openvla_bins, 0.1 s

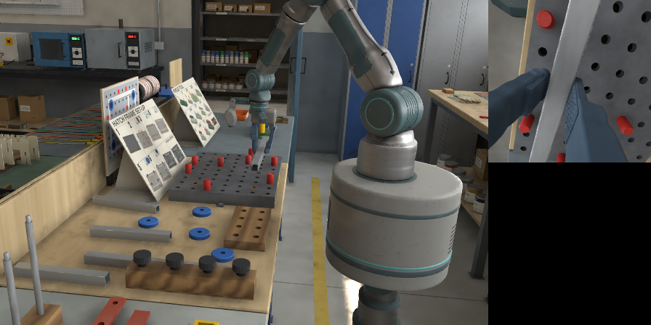R 47 -43 1644, -3 95 30, -99 -7 13, 24. Base. Camera 598, 2 -95 -31

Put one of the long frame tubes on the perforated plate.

130 134 134 128 128 128 38 128 128 128
